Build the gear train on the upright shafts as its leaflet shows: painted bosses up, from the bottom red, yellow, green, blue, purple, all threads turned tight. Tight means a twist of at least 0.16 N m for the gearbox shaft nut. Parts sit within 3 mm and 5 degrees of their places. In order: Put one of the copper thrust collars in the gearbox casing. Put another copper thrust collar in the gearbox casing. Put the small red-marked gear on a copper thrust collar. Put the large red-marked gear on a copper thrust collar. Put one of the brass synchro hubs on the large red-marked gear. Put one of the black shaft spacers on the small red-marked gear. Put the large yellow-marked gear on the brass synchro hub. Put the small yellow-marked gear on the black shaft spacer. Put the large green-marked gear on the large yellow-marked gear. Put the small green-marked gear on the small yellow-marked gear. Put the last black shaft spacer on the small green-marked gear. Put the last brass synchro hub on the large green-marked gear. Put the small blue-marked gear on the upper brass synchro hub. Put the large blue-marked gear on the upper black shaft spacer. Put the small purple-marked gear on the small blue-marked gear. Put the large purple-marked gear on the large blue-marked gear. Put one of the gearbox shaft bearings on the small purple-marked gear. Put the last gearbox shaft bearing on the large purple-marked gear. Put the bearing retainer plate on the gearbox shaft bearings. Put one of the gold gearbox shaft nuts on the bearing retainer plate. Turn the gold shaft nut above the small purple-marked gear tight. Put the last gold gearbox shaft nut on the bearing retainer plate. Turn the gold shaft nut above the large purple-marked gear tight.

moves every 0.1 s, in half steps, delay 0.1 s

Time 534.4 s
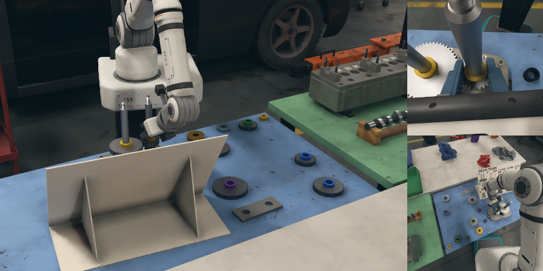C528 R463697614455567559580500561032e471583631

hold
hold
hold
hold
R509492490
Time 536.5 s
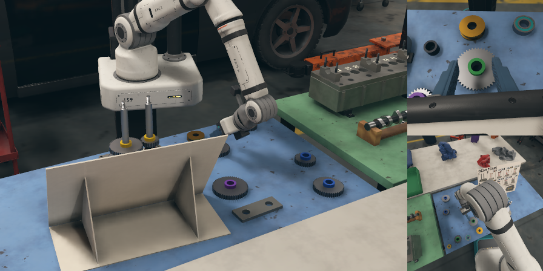C528 R515706633454567559579500561048e503593642

hold
R494518508
R491536516
R491540516
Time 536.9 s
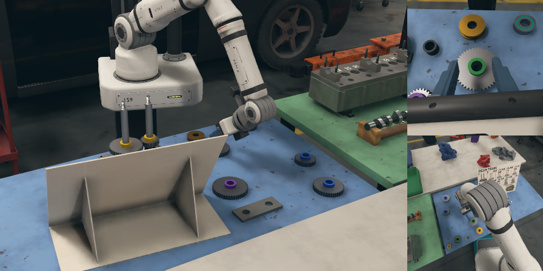C528 R515707634454567559579500561048e503594641

R492534513497500499500
R491528512
R494520508
R497510503
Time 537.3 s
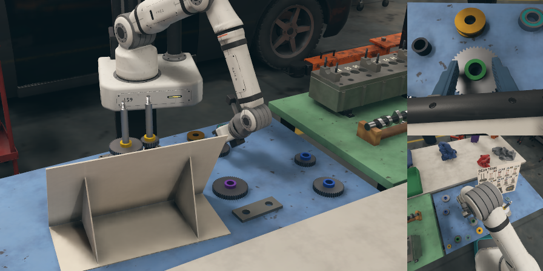C528 R513715637455567558579500561048e505597640

hold
hold
R500498500500500500469
hold
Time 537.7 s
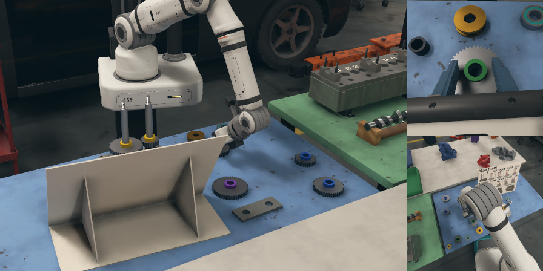C528 R512716638455567558579500561048e505598640

hold
hold
hold
hold
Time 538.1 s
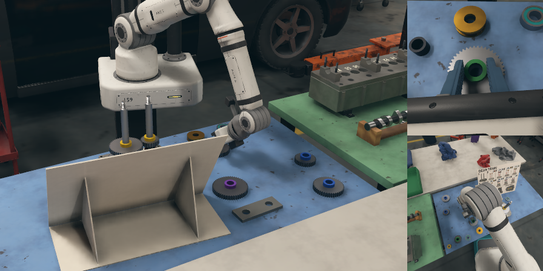C528 R512716638455567558579500561032e505598640

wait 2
R501484497
R501464496
R494438489
R486416484
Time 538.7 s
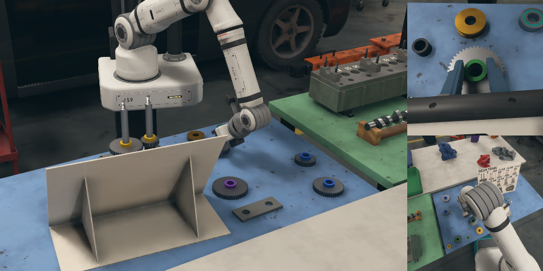C528 R512713637455568558579500561032e504595641

R475400477502498499500
R464392475501496502500
R457392473501496502500
R452394470
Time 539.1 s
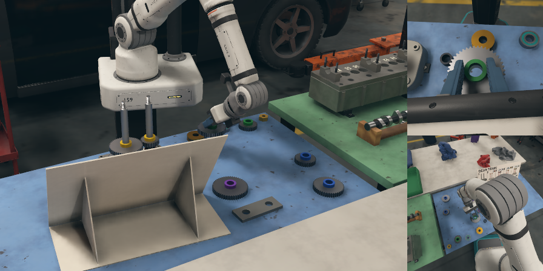C528 R507693632454567558578500562032e495582645

R447396470501496502500
R443398469
R438402467500496500500
R432408464502496499500
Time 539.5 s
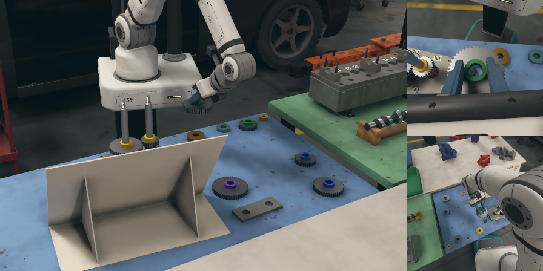C528 R496671626452567557577500564032e483570651

R426416464501496502500
R419424463501494502500
R408440460500494500500
R398458457500494500500
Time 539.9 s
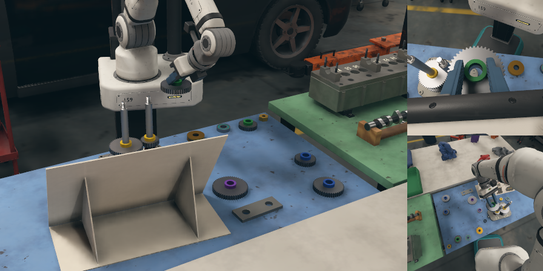C528 R480652617451567555574500567032e472563655

R394482457501494502500
R396504458
R412522465501496502500
R430530476
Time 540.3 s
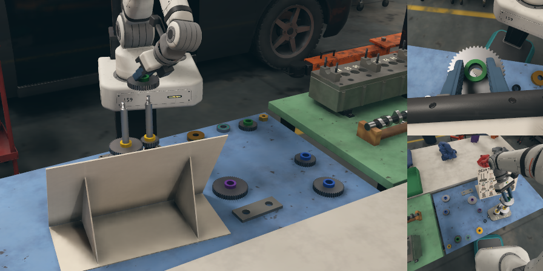C528 R460648609449567553572500569032e462562653

R457532487
R479530495500498500500
R492518501
R498504501
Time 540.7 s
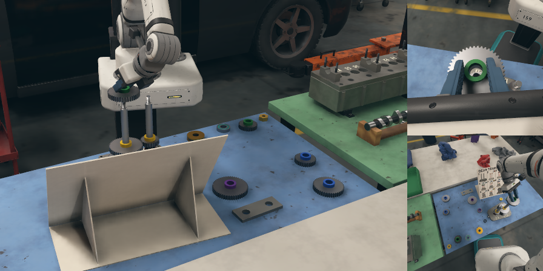C528 R447655605448567553571500570032e459564649

hold
hold
R502508499
R500516500
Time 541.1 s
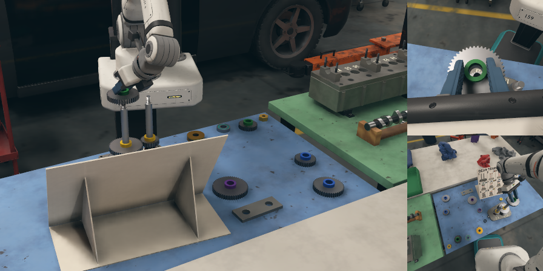C528 R446656605448567553571500570032e459564649

R500522500
R500524500
R501526502
R501528502
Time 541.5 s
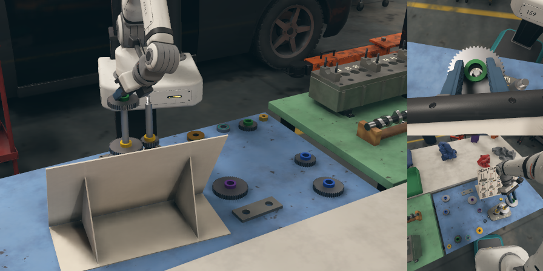C528 R446660605448567553571500570032e459566646

R500530500
R502534499
R502550499
R500566500
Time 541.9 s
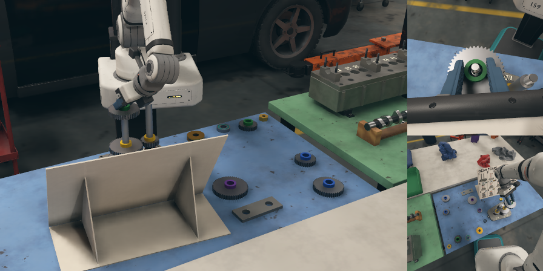C528 R446669605448567553571500570032e460569643

R500572500
R500568500
R502554499
R502540499
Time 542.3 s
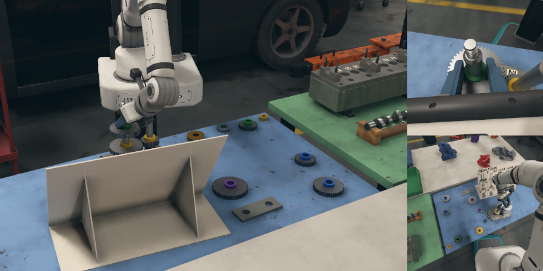C528 R446684605448567553571500570032e462576635

R500524500
R500514500
R500504500
hold
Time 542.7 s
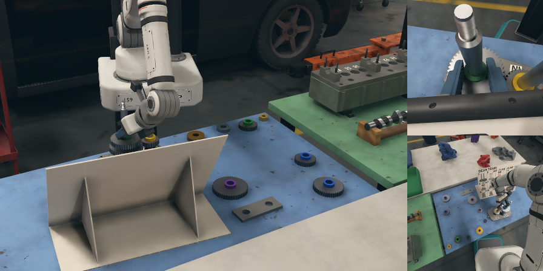C528 R446691605448567553571500570032e463580632

hold
R502498499
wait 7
R500500500500500500510
hold
hold
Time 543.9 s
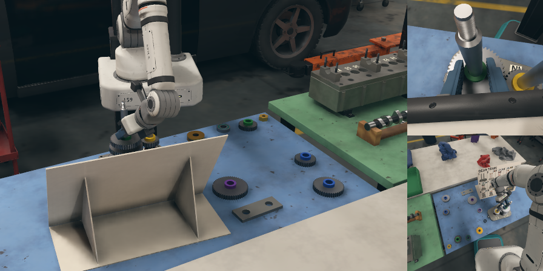C528 R446691605448567553571500570032e463580632

hold
hold
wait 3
R509490490
R525482481
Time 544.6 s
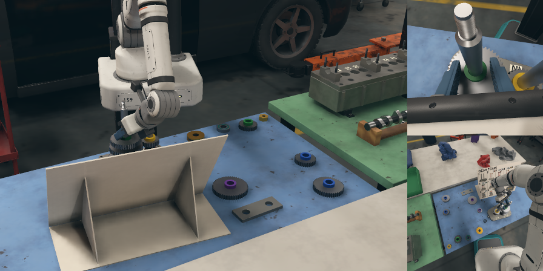C528 R446691605448567553571500570042e463580632

R550480478
R574480483500500500506
R597490500
R612500523
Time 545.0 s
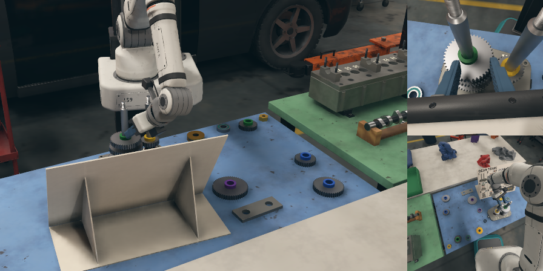C528 R457687601448567553571500570042e468581632

R611506544
R607508558
R601510571
R595510579499502498500
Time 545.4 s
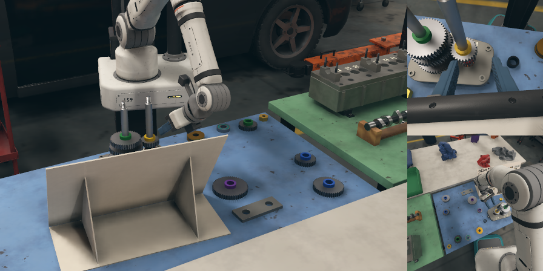C528 R481688609447567553571500571048e481582636

R590508583
R587506586
R586508589
R584510589
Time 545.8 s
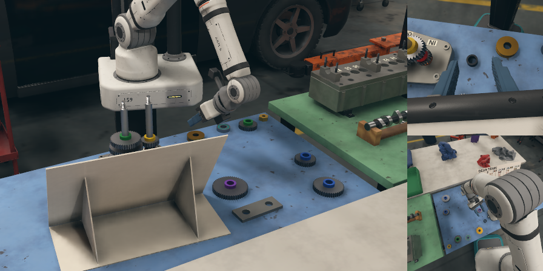C528 R501689627448567552571500570048e493581645

R584510589
R584510589
R584514589
R585518587
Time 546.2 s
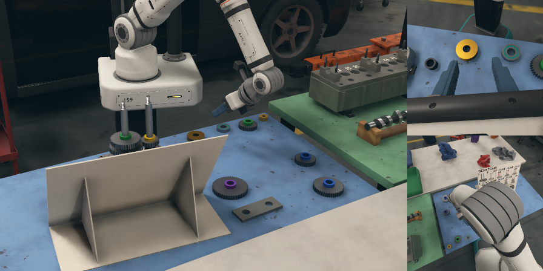C528 R519692647448567552571501570048e504581655

R585526585
R583532581502500499500
R569536569
R549540555499500498500
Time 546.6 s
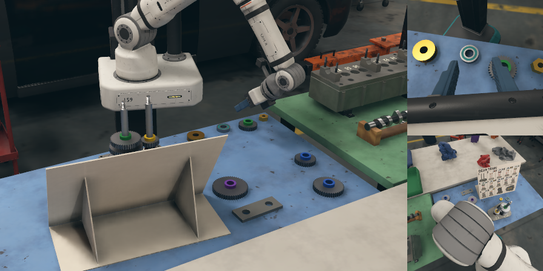C528 R537697665447567552571500571048e516586664

R525538536499500498500
R510532522
R503520508
R501506502
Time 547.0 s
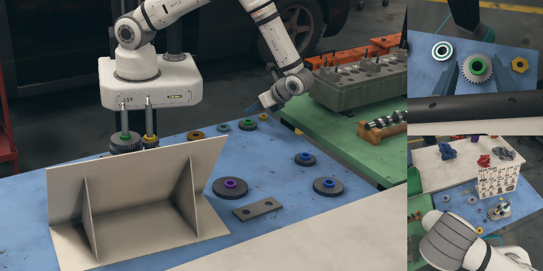C528 R544705674447567552570500571048e522592668

hold
hold
R492518507
R486536513
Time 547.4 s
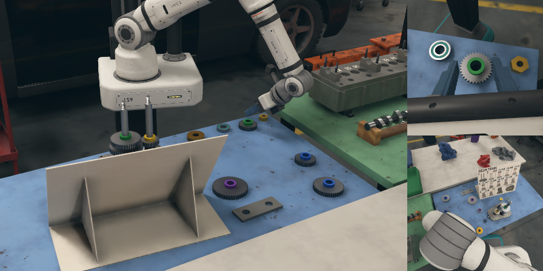C528 R544706675448567552571500571048e523593668

R484540516
R488534513
R491528510
R494520506
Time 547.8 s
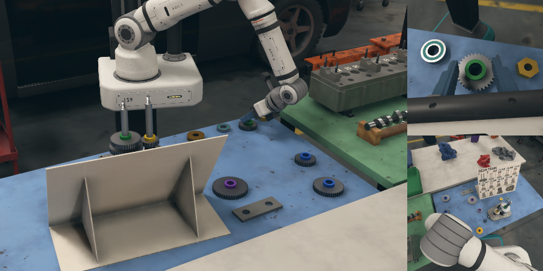C528 R541714678447567552571500571048e525596668

R497510503
R498502501
hold
R500498500500498500469
hold
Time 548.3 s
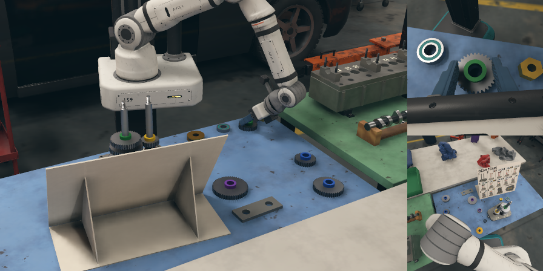C528 R540716678448567552571500571048e526598668

R500500500
hold
hold
hold
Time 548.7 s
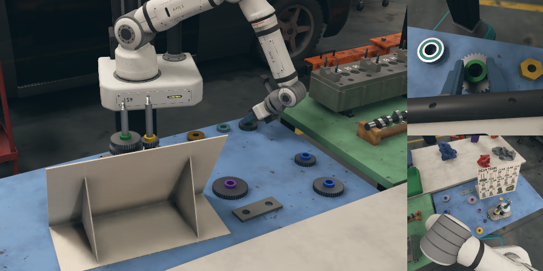C528 R540716678447567552570500571031e526598668

hold
hold
R501482497
R497462492
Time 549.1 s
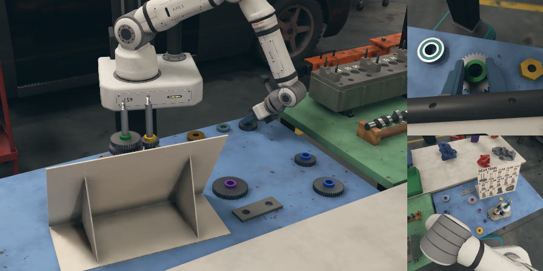C528 R540716678447567552570500571030e526598668

R480438479500492500500
R462424463500486500500
R442418448500482500500
R426420441501478502500
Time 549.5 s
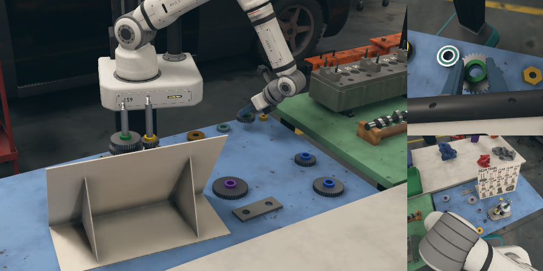C528 R537707675445567550567500574030e520589668

R419422437501476502500
R418422435501476502500
R418422435501478502500
R418424435501476502500
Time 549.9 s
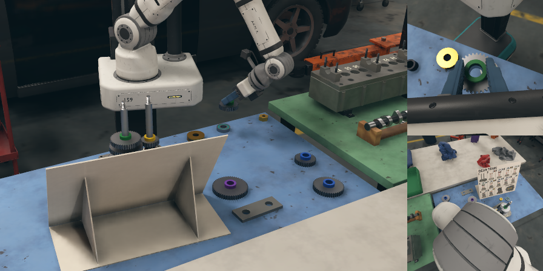C528 R520688660438567539553500585030e506575667

R418424433500476500500
R419424433500476500500
R418426433499474503500
R417426432499472503500
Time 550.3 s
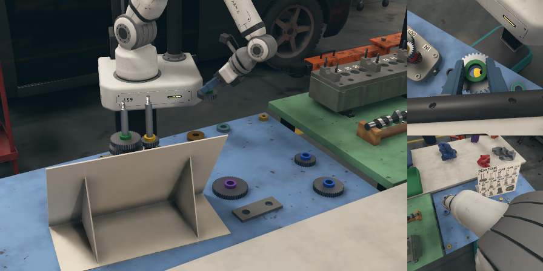C528 R502671645432568528538499593030e491564669

R416430430501470502500
R414436428501470502500
R410446425499468503500
R408458424499466503500
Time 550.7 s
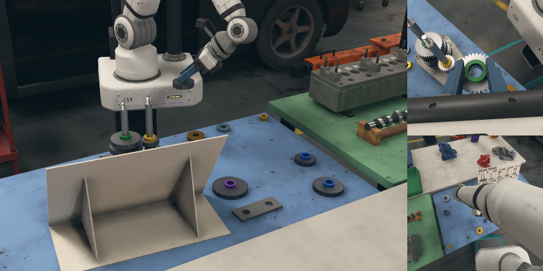C528 R484657630427567513517499598030e477556673

R415480432501466502500
R430502446500470500500
R453516463500478500500
R474520479498486501500
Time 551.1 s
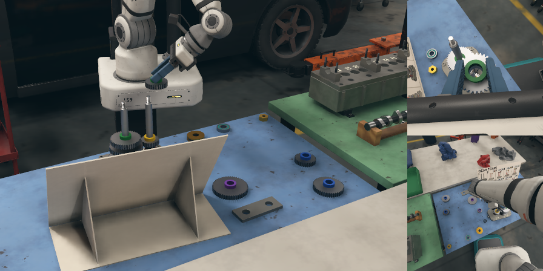C528 R466653616426567496494499600030e467552675

R490514491498492501500
hold
R500500500
hold
